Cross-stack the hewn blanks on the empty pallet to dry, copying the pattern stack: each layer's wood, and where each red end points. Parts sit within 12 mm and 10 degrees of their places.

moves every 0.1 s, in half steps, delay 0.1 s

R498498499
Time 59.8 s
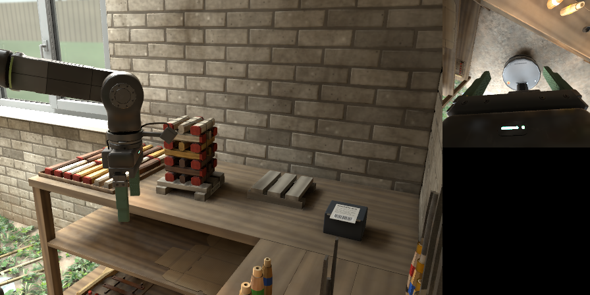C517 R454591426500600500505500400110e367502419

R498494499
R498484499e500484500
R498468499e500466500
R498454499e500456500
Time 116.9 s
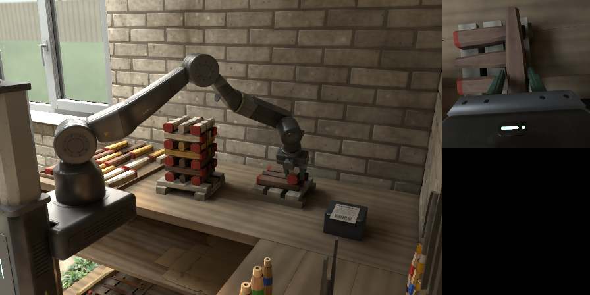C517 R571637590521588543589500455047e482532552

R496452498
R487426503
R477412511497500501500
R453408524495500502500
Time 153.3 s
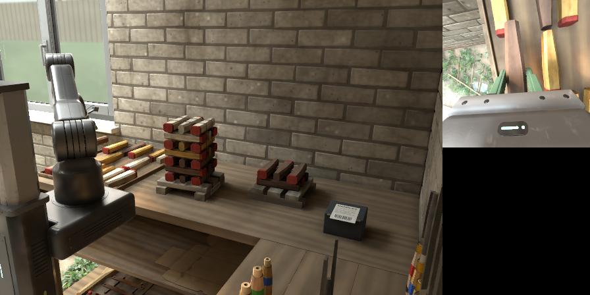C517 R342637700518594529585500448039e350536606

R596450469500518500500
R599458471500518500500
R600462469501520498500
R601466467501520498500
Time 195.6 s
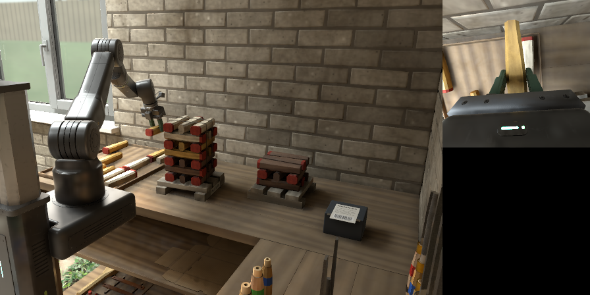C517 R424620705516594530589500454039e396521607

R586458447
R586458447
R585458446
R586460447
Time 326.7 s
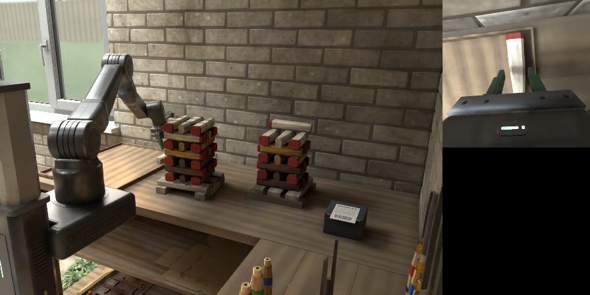C517 R433646705516594530588500453047e401536616

hold
hold
R504496495
hold
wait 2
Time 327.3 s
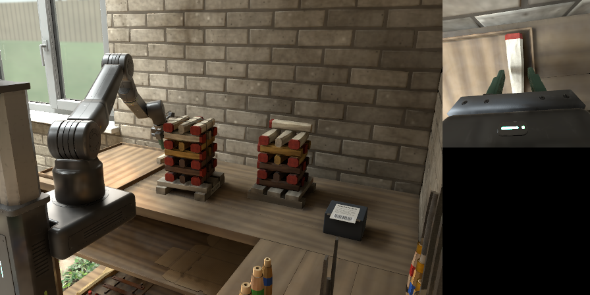C517 R433646705516594530588500453047e401536615

R504514502
R508532506
R508542511
R508540511
R505530507
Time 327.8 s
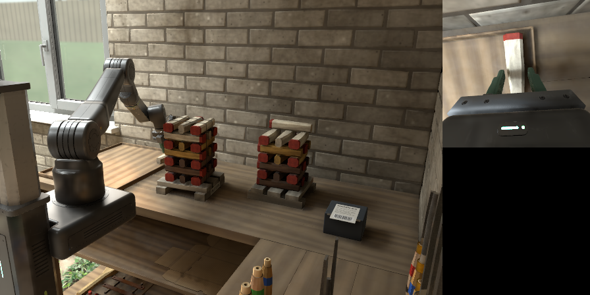C517 R434652706516594530588500453047e402542618

R505516504
R502504501
hold
R502498496500500500479
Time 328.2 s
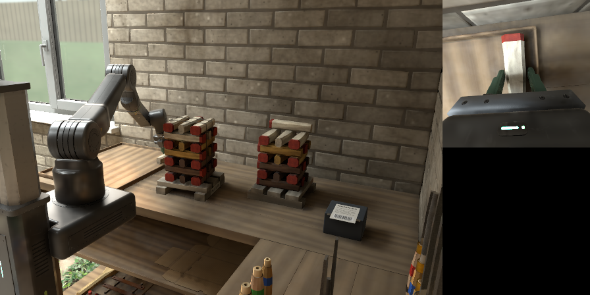C517 R435657708516594530588500453047e402546619

hold
R501498498
hold
hold
hold
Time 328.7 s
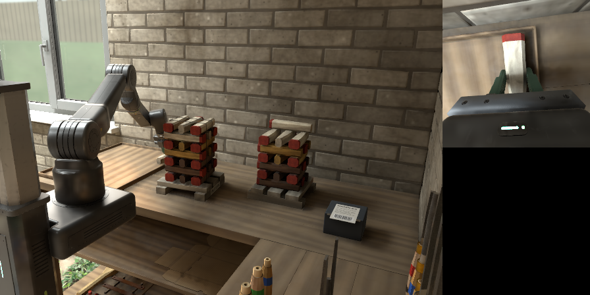C517 R435657708516594530588500453039e402546619

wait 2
R501478498
R502454496
R505424494500504500500
R513408486500510500500
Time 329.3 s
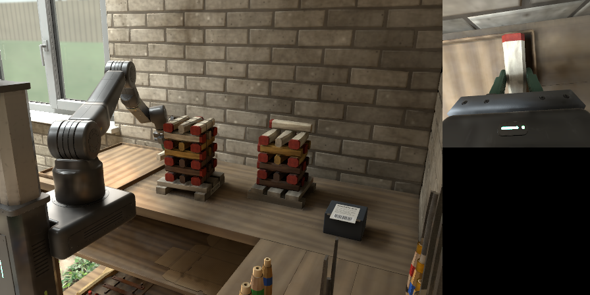C517 R435650708516594530588500453039e402543618

R532406476500516500500
R553418461500522500500
R566430452500526500500
R571438446500526500500
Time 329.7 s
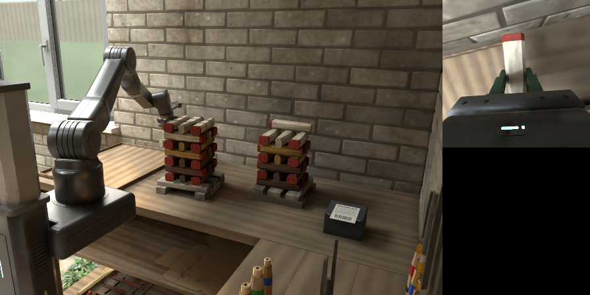C517 R444632702520594528581500441039e405530612

R575442443500526500500
R577446442500526500500
R578448440500524500500
R578450440500524500500
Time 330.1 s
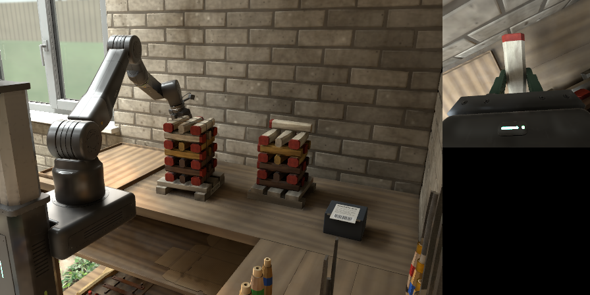C517 R460620690525594523568500427039e411519604

R578450440500526500500
R578450440498526499500
R577452440498526499500
R577452440500526500500
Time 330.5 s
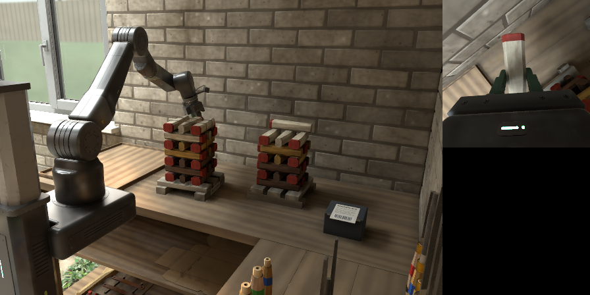C517 R478609677529594518552500415039e419512597

R577452440500524500500
R578452440500524500500
R577452440500526500500
R577452440501526498500
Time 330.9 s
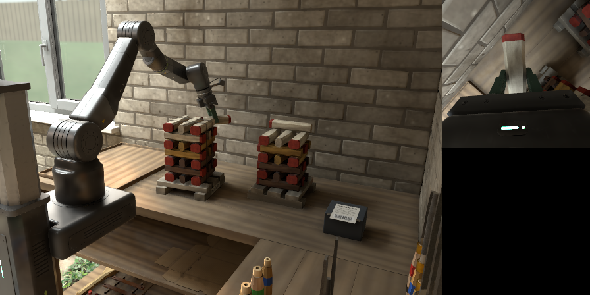C517 R495599664532594512535500406039e425507590

R577452440501526498500
R577454438498526499500
R577454438498526499500
R576456437500524500500
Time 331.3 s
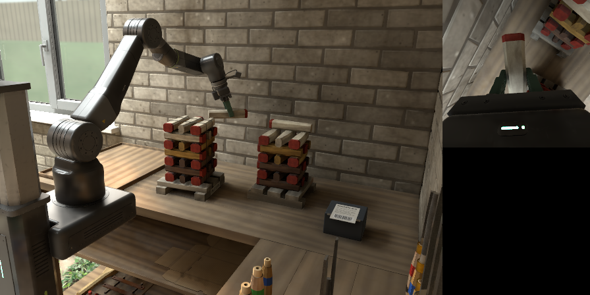C517 R512589651534594505516500401039e432505584

R573458433500524500500
R572462431500526500500
R573470429501526498500
R574476427499524497500
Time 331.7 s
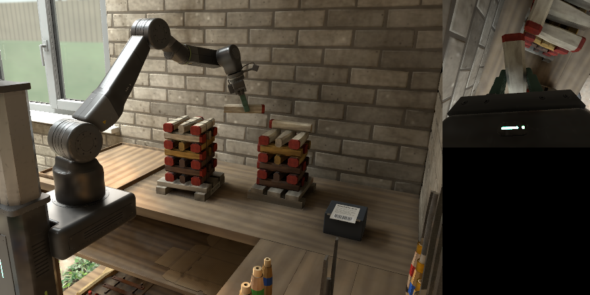C517 R529581637534594499497500400039e440506579

R573482424498524499500
R574490423500526500500
R574496423500526500500
R573500424500526500500
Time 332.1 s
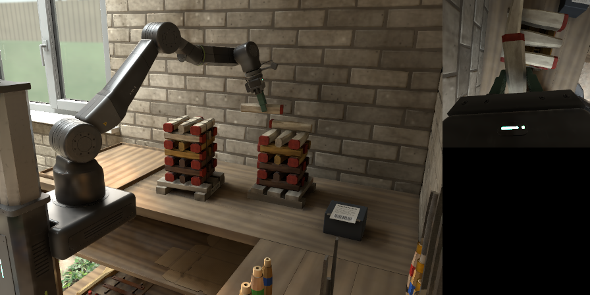C517 R546578620533594492477500403039e449509574

R572508431501524498500
R570516439499524497500
R555516451498520499500
R538514468500514500500
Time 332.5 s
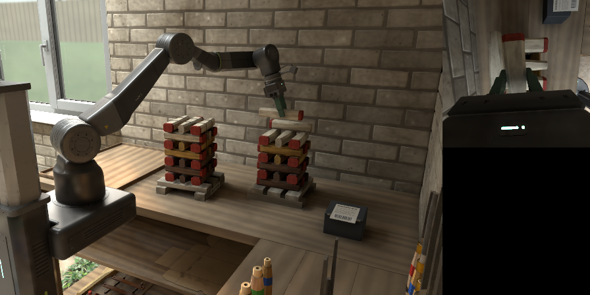C517 R562581606531594486460500408039e461517571

R517504484501508498500
R502500496
hold
hold
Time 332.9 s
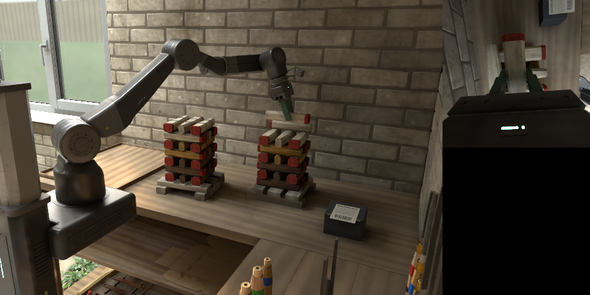C517 R566583603531594485455500411039e465522571

hold
hold
R494496499
R493496501
hold
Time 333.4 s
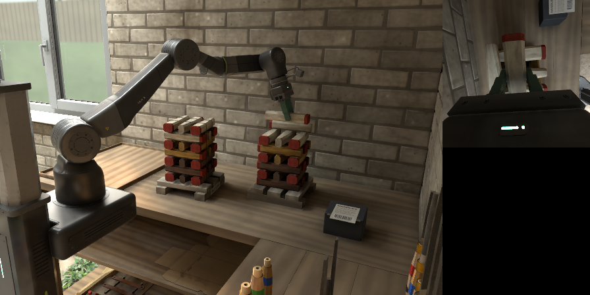C517 R566583603531594485455500411039e465521571

hold
hold
R496516498
R496534498
R498544499
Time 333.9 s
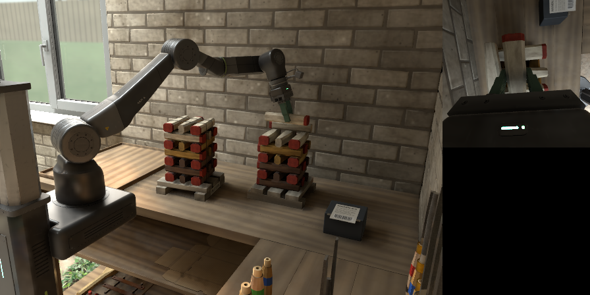C517 R565585603531594485455500410039e465521571

R496544498
R496532498
R496518498500500500510
R496506498500500500508
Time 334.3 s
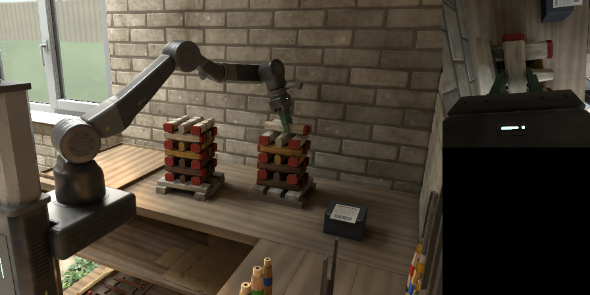C517 R566594603531594485455500410039e466523571

hold
hold
hold
R497498501
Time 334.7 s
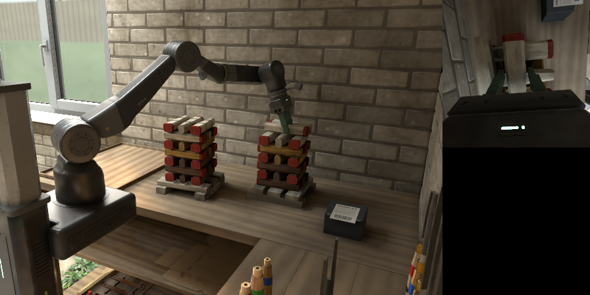C517 R566595603531594485455500410047e466523571

hold
hold
hold
R496476498
R496454498
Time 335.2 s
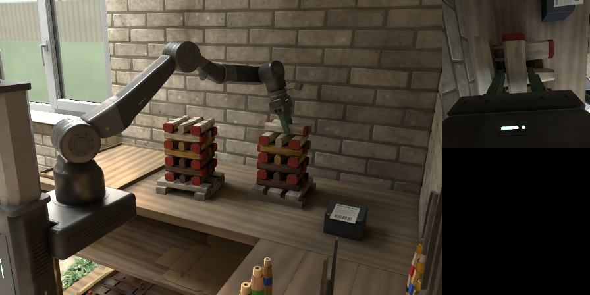C517 R566595603531594485455500410047e466523572

R488434501500496500500
R475428506501492503500
R447436512501488503500
R420454518501482503500
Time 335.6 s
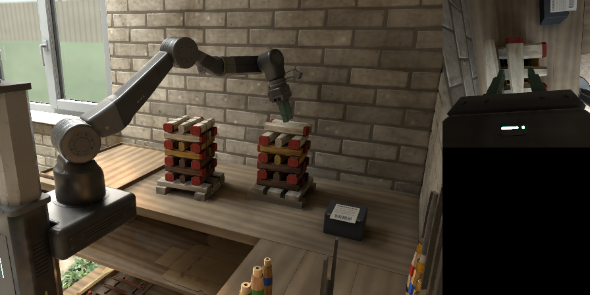C517 R562581604530594486459500409047e461515570

R402470523501480503500
R395484524502482505500
R392494525502482505500
R390498524502482505500
